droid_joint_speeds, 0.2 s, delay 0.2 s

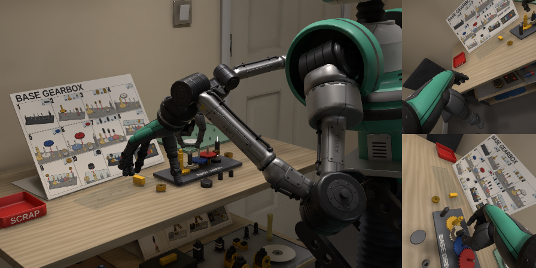R joints 87 25 -93 93 55 -54 44, 543 44 95, -1 0 -100, 83 56 0, 13, tips 15 27 124, 15 67 125, 6 43 74, -10 40 66, -21 39 59. L joints -21 33 58 134 63 -91 -8, 315 456 174, 0 0 -100, -100 0 0, 96, tips 15 12 123, 21 -106 124, 4 -106 125, -13 -107 122, -28 -104 102. Torso joints 233. Base. Camera -414 1284 580, 57 -77 -28, -80 -59 0

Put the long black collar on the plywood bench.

[-0.09, -0.02, -0.03, -0.06, -0.10, 0.07, 0.02, 0.86, 0.000, 0.000, 0.000, 0.000, 0.000, 0.000, 0.000, 0.000, 0.000, 0.000, 0.000, 0.000, 0.000, 0.000, 0.000, 0.00, 0.00, 0.00, 0.00, 0.00, 0.00, 0.00, 0.00, 0.000, 0.000, 0.000, 0.000, 0.000, 0.000, 0.000, 0.000, 0.000, 0.000, 0.000, 0.000, 0.000, 0.000, 0.000, 0.000, 0.000, 0.000, 0.00]
